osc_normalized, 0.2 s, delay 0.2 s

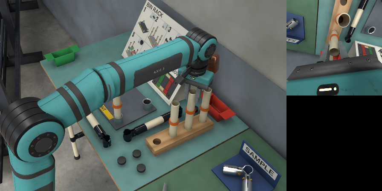R 625 -331 993, -1 0 -100, 17 99 0, 28. Camera -215 -468 1798, 68 26 -69, 35 -94 0

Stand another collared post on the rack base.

[0.119, 0.221, 0.078, 0.000, 0.000, 0.000, 1.00]
